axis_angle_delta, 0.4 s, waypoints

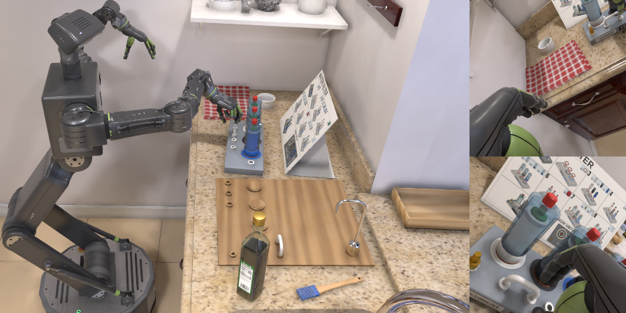R 601 65 104, 16 -4 -99, 93 -32 17, 33, tips 15 23 124, 23 70 125, 6 73 126, -10 40 66, -21 39 59. L 260 405 250, 0 -1 -100, -100 0 0, 96, tips 15 12 123, 21 -106 124, 4 -106 125, -13 -107 122, -28 -104 102. Base. Camera 203 -1473 1022, 22 79 -57, 97 -22 7

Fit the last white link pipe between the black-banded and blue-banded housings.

right position: -5.0 -15.2 1.6; rotation: 0.07 0.22 0.97 2.5; gripper: 3.3; thumb: 0.0 0.0 0.0; index: 0.0 0.0 0.0; middle: 0.0 -0.2 -0.1; ring: 0.0 0.0 0.0; little: 0.0 0.0 -0.1
left position: -0.1 -0.1 0.1; rotation: 0.91 -0.36 0.21 0.1
base: 0.0 0.0 0.0
